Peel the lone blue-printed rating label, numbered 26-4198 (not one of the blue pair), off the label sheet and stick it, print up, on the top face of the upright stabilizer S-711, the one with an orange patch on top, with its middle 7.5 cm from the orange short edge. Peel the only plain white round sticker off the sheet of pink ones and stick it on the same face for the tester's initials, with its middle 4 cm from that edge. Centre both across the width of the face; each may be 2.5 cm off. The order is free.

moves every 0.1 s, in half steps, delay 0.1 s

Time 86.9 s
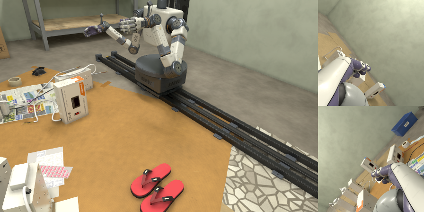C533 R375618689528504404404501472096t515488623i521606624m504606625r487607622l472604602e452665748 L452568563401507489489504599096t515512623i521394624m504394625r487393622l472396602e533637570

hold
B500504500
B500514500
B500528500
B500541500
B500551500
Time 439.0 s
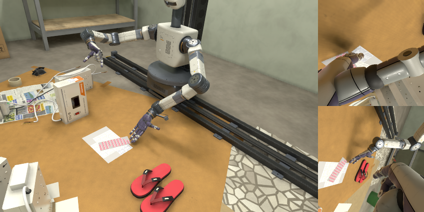C533 R400643586485555418597523497072t515488623i515605624m506544574r490540566l478539559e415632694 L478706497435476428519403515096t623496533i524364605m504346602r482355597l461377585e567636523

L478500525 B498515500
L479500522 B500514500
L479500522 B500514500
L481500521 B498513500
L482498520 B498512500
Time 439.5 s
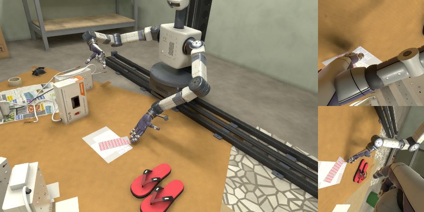C533 R406643580485555418597523497072t515488623i515605624m506544574r490540566l478539559e421632688 L478706497435477428519403515096t623496533i524364605m504346602r482355597l461377585e568639518

L484500519 B500511500
L484500516 B500510500
L488500514 B499509500
L489500512e482500503 B499508500
L491502511 B500507500
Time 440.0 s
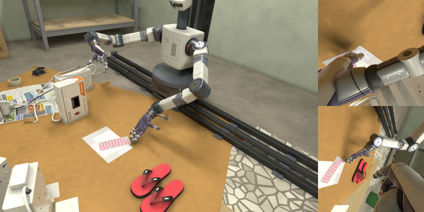C533 R410643576485555418597523497072t515488623i515605624m506544574r490540566l478539559e425632684 L478706497435477428519403515096t623496533i524364605m504346602r482355597l461377585e568640515

L491498509 B500506500
L495500506 B499505500
L496498505
L497500502 B500502500
L498500501
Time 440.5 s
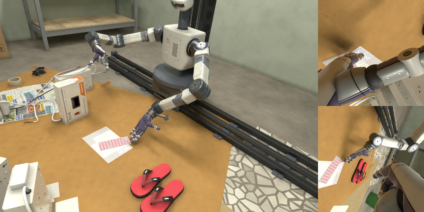C533 R411643574485555418597523497072t515488623i515605624m506544574r490540566l478539559e427632682 L478706497435477428519403515096t623496533i524364605m504346602r482355597l461377585e568640513

L503500498500498500500
L505500497 B500499499
L507500495 B500500498
L507500495 B500500497
L509502496500498500500 B500500496
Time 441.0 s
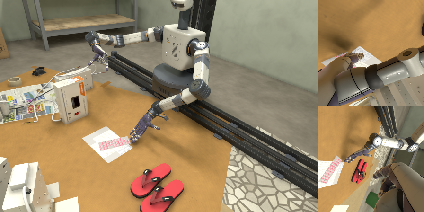C533 R411643575484555418597523496072t515488623i515605624m506544574r490540566l478539559e427632682 L479706497435477428518403515096t623496533i524364605m504346602r482355597l461377585e568640513

L511500495 B500500495
L513500494500498500500 B500500494
L514500492500498500500 B500500493
L516500491500496500500 B500500492
L517500490500496500500 B500500492
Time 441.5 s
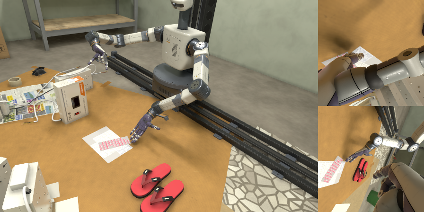C533 R409643578483555418597523494072t515488623i515605624m506544574r490540566l478539559e428632685 L478706497435477428518403515096t623496533i524364605m504346602r482355597l461377585e567640512

L519500489500496500500 B500500491
L522500489500496500500 B500500490
L524500488500494500500 B500500490
L525500487 B500500489
L527500486500494500500 B500500488
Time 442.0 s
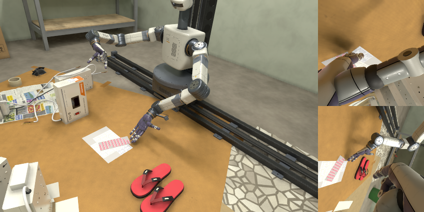C533 R407643583480555419597523491072t515488623i515605624m506544574r490540566l478539559e429632689 L478706497435477427518403515096t623496533i524364605m504346602r482355597l461377585e566639511

L528500485500494500500 B500500487
L530500486500494500500 B500500486
L533500484498494501500 B500500486
L535500483500494500500 B500500485
L533500481500494500500 B500500484
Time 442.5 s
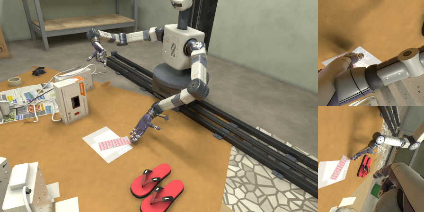C533 R404643591475555420596523486072t515488623i515605624m506544574r490540566l478539559e431632695 L479706497435476428519403515096t623496533i524364605m504346602r482355597l461377585e565639510

L535500480500492500500e518490495 B500500483
L538502481500492500500 B500500483
L539500480500492500500 B500500483
L539500480500492500500 B500500482
L541500478500492500500 B500500481
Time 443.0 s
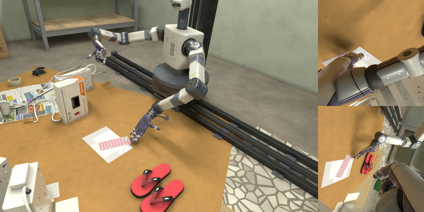C533 R401643601470555422595523480072t515488623i515605624m506544574r490540566l478539559e435632703 L479706497435477428518403515096t623496533i524364605m504346602r482355597l461377585e562637509

L543500477500492500500 B500500480
L545500478500492500500 B500500480
L545500478500490500500 B500500479
L547500477500490500500 B500500479
L547500477500490500500 B500500479
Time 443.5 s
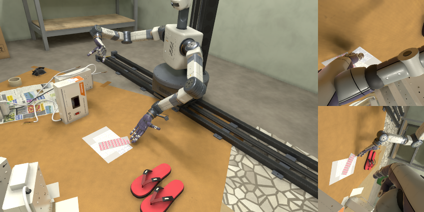C533 R398643613464555424593523473072t515488623i515605624m506544574r490540566l478539559e439632712 L478706497435477428518403515096t623496533i524364605m504346602r482355597l461377585e559635507

L549500475500490500500 B500500478
L550500474500490500500 B500500477
L550500474498490501500 B500500477
L550500474498490501500e524488495 B500500477
L550500474500490500500 B500500477
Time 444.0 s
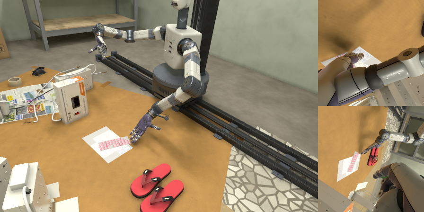C533 R395643627458555427591523465072t515488623i515605624m506544574r490540566l478539559e445632722 L479706497435476428519403515096t623496533i524364605m504346602r482355597l461377585e555633506

L552498473500490500500 B500500477
L555500474500490500500 B500500476
L555502474500490500500 B500500475
L555500474500490500500 B500500475
L554500472500488500500 B500500475
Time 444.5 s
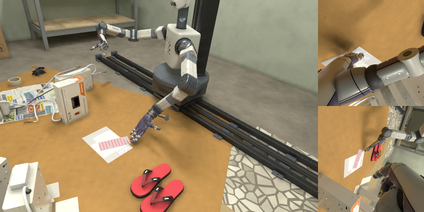C533 R394643642452555431587523457072t515488623i515605624m506544574r490540566l478539559e452632732 L479706497435476428519403515096t623496533i524364605m504346602r482355597l461377585e550630505

L555500474500488500500 B500500475
L556500472500488500500 B500500475
L556500472500490500500 B500500475
L555500471500490500500 B500500475
L555500471500488500500 B500500474
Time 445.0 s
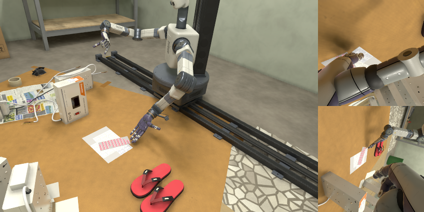C533 R394643657445554436583523449072t515488623i515605624m506544574r490540566l478539559e461632741 L479706497435476428519403515096t623496533i524364605m504346602r482355597l461377585e544627505

L556500472500488500500 B500500474
L556500472500488500500 B500500475
L556500472500490500500 B500500475
L555500471500490500500 B500500475
L558500471500488500500 B500500474
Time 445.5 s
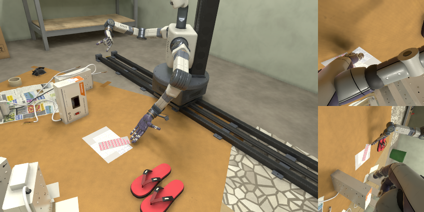C533 R396643673440554442577523441072t515488623i515605624m506544574r490540566l478539559e470632750 L479706497435476428519403515096t623496533i524364605m504346602r482355597l461377585e537623506

L556500472500488500500 B500500474
L556500472500488500500 B500500475
L554500472500490500500 B500500475
L555500474500490500500 B500500475
L555500474500490500500 B500500476
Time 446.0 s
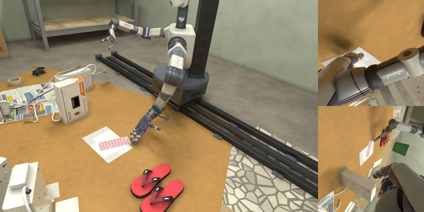C533 R399643688434555448571523434072t515488623i515605624m506544574r490540566l478539559e481632758 L479706497435476428519403515096t623496533i524364605m504346602r482355597l461377585e529620507

L555500474500488500500 B500500476
L552500473500488500500 B500500476
L552500473500490500500 B500500476
L552500473500490500500 B500500477
L552500476500490500500 B500500477
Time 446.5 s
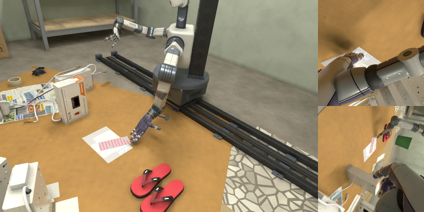C533 R404643702430555454565523427072t515488623i515605624m506544574r490540566l478539559e491632765 L479706496435477427519403515096t623496533i524364605m504346602r482355597l461377585e520618510

L549500475500490500500 B500500477
L549500475500490500500 B500500478
L549500475500490500500 B500500478
L547500477500490500500 B500500479
L545500478500490500500 B500500479
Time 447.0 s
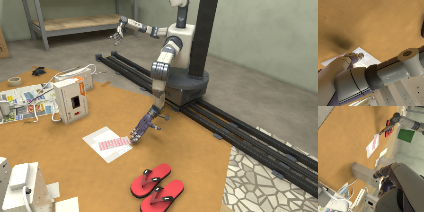C533 R409643715426555460559523422072t515488623i515605624m506544574r490540566l478539559e501632770 L479706497435477427518403515096t623496533i524364605m504346602r482355597l461377585e510616513

L545500478500492500500 B500500480
L543500477500492500500 B500500480
L541500478500492500500 B500500481
L539500480500492500500 B500500482
L541500481500492500500 B500500482
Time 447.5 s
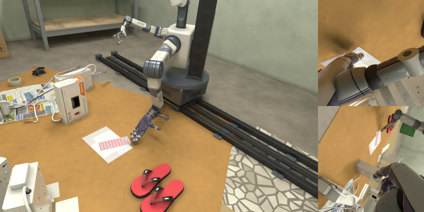C533 R414643726423555466553523418072t515488623i515605624m506544574r490540566l478539559e511632774 L479706496435477427519403515096t623496533i524364605m504346602r482355597l461377585e501616517

L538500481500492500500 B500500482
L536502482500492500500 B500500483
L536500482500492500500 B500500484
L535500483500492500500 B500500485
L533500484498494501500 B500500486
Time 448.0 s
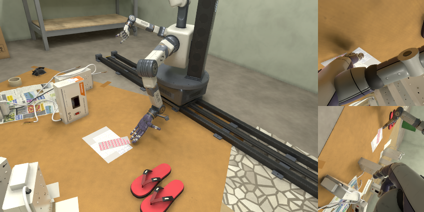C533 R420643735421555471547523415072t515488623i515605624m506544574r490540566l478539559e519632777 L479706496436477427518403515096t623496533i524364605m504346602r482355597l461377585e492617521

L531500485500494500500 B500500486
L528500485500494500500 B500500486
L527500486500494500500 B500500487
L525502487500496500500 B500500489
L524500488500496500500 B500500489
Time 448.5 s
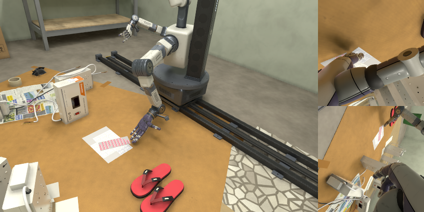C533 R424643742420555475543523413072t515488623i515605624m506544574r490540566l478539559e526632779 L479706496436476427519403515096t623496533i524364605m504346602r482355597l461377585e486618525

L524498488500496500500 B500500490
L522500489500494500500 B500500490
L519500489 B500500492
L516500491500496500500e495510503 B500500492
L516500491e493508505 B500500493
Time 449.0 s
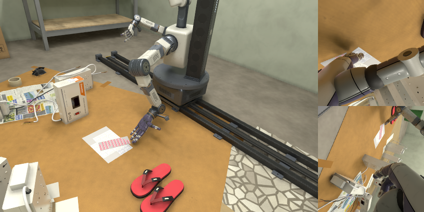C533 R428643747419555478540523411072t515488623i515605624m506544574r490540566l478539559e531632780 L480706496436476427519403515096t623496533i524364605m504346602r482355597l461377585e481619528

L511500495500498500500 B500500494
L513500494 B500500495
L509500496500498500500 B500500496
L509500496500498500500 B500500496
L505500497500498500500
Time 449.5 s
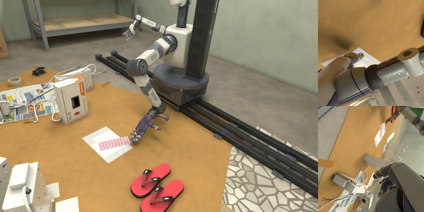C533 R430643749419555479538523410072t515488623i515605624m506544574r490540566l478539559e534632780 L479706496435476427518403515096t623496533i524364605m504346602r482355597l461377585e477621530

L503500498 B500500498
L502500499
hold
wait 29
L500508500505496504500
L499516498510492507500
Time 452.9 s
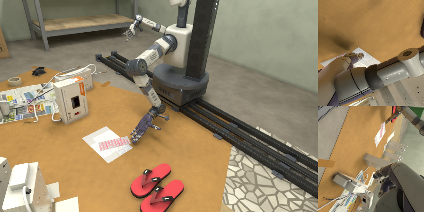C533 R430643750419555480538523410072t515488623i515605624m506544574r490540566l478539559e535632780 L479706496435476427518403515096t623496533i524364605m504346602r482355597l461377585e477621531

L499520498509494506500
L502518499e503512500
L503514500
L502510499
L498508501
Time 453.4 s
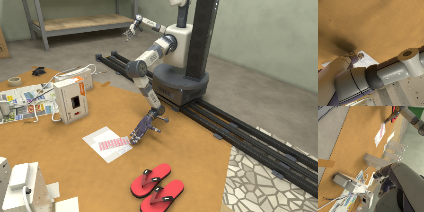C533 R430643750419555480538523410072t515488623i515605624m506544574r490540566l478539559e535632780 L480710496439478424521403511096t623496533i524364605m504346602r482355597l461377585e477624531

hold
L499502498
L495502496m501499499
L493502493m501498498e508494494
L493500493m501497496
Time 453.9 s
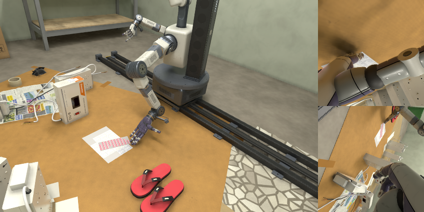C533 R430643750419555480538523410072t515488623i515605624m506544574r490540566l478539559e535632780 L479711496439478424521403511096t623496533i524364605m504348603r482355597l461377585e476625531

L494500492m500495494
L493502493500502500500m501495493
L493502493m501494493
L491502491500502500500m500494493
L490502493m500494493
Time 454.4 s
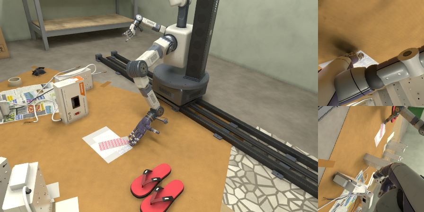C533 R430643750419555480538523410072t515488623i515605624m506544574r490540566l478539559e535632780 L478711494438478425521403510096t623496533i524364605m505347602r482355597l461377585e478623530

L490504493m499495493
L489506491498502501500m499495493
L488506489m498495492
L486506488498502501500
L486504488500502500500m499494492
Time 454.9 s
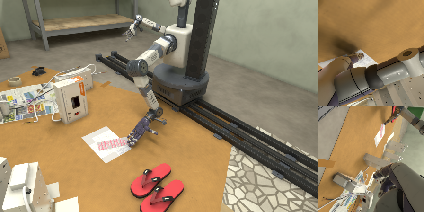C533 R430643750419555480538523410072t515488623i515605624m506544574r490540566l478539559e535632780 L475711492437479426521403510096t623496533i524364605m504347602r482355597l461377585e478622530

L488504489500502500500
L488504489498502501500m501494492
L486506488498502501500m503495492
L486506488498502501500m504495492
L488506489500502500500m505495492
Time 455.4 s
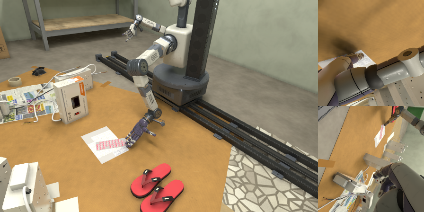C533 R430643750419555480538523410072t515488623i515605624m506544574r490540566l478539559e535632780 L472711489435479427521403510096t623496533i524364605m503346602r482355597l461377585e478621530

L488504489
L488504489497502500500m503494492
L486504488m501494492
L488506489498502501500m499494492
L488506489498502501500m497495492
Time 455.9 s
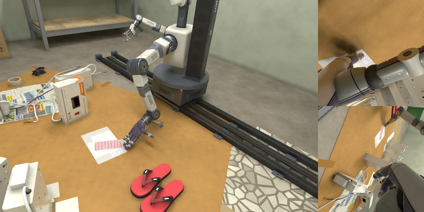C533 R430643750419555480538523410072t515488623i515605624m506544574r490540566l478539559e535632780 L469711486434479428521403509096t623496533i524364605m506346602r482355597l461377585e478620530

L488506489500502500500m495495492
L485506489500502500500m494495492
L485504489498502501500m495496493
L486504490498502501500m497496495
L489504491m501497498
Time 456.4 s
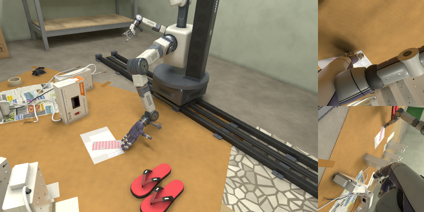C533 R430643750419555480538523410072t515488623i515605624m506544574r490540566l478539559e535632780 L466711483433479429521403509096t623496533i524364605m501346600r482355597l461377585e478619530

L488504489500504500500m505503505
L486504488m509503504
L488504489m511502502
L488500489498502501500m505499499
L488500489m498497497
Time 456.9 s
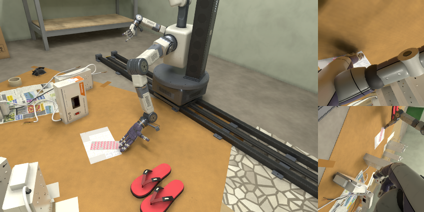C533 R430643750419555480538523410072t515488623i515605624m506544574r490540566l478539559e535632780 L463711480431479431522403509096t623496533i524364605m509349605r482355597l461377585e478620530

L489500488500502500500m490496495
L489502488m486495492
L488502489500502500500m485496492
L489502491m488495491
L490502493501502502500m496495492
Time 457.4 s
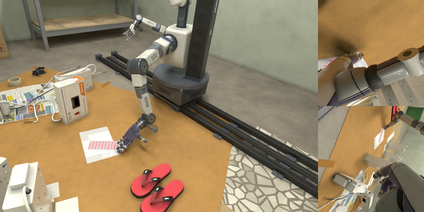C533 R430643750419555480538523410072t515488623i515605624m506544574r490540566l478539559e535632780 L460711477430478432522403509096t623496533i524364605m499347601r482355597l461377585e478620530

L491504494501502502500m507495496
Lm515500502
Lm515504507
L499504498m515502503
Lm512500499
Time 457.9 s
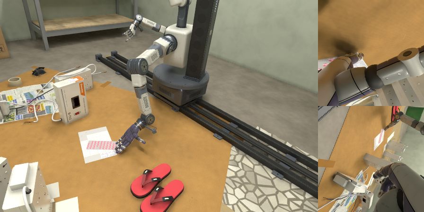C533 R430643750419555480538523410072t515488623i515605624m506544574r490540566l478539559e535632780 L458711476429478433523403507096t623496533i524364605m506348604r482355597l461377585e478620530

Lm505497495
Lm495494493
Lm485494493
Lm485494492
Lm485495492
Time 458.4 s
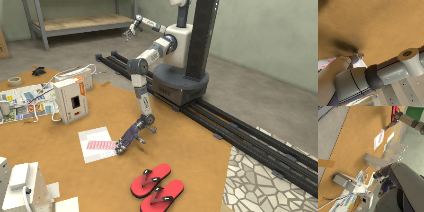C533 R430643750419555480538523410072t515488623i515605624m506544574r490540566l478539559e535632780 L458711475429478433523403508096t623496533i524364605m510348604r482355597l461377585e478620530

Lm486495492
Lm491495492
Lm501494492
Lm512494492
Lm515494492
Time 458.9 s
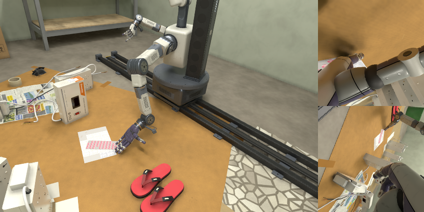C533 R430643750419555480538523410072t515488623i515605624m506544574r490540566l478539559e535632780 L458711475429478433522403509096t623496533i524364605m494347602r482355597l461377585e478620530

Lm515494492
Lm515495492
Lm515495492
Lm511495492
Lm503495492
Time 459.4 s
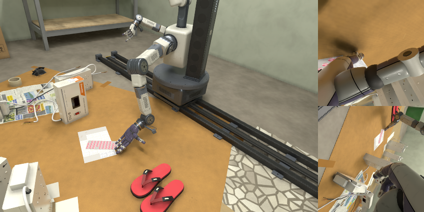C533 R431643750419555480538523410072t515488623i515605624m506544574r490540566l478539559e535632780 L458711476430478433524403508096t623496533i524364605m511347602r482355597l461377585e478620530

Lm492494492
Lm485495492
Lm485495493
L501504502m485496493
Lm488497495
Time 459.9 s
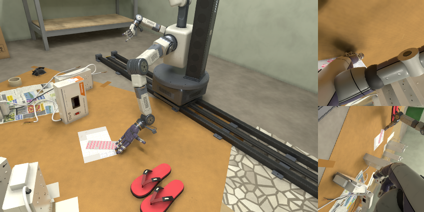C533 R430643750419555480538523410072t515488623i515605624m506544574r490540566l478539559e535632780 L458711475429478433523403509096t623496533i524364605m502346601r482355597l461377585e478620530

Lm495499499
Lm506502505
Lm515504507
Lm515503505
Lm513501500
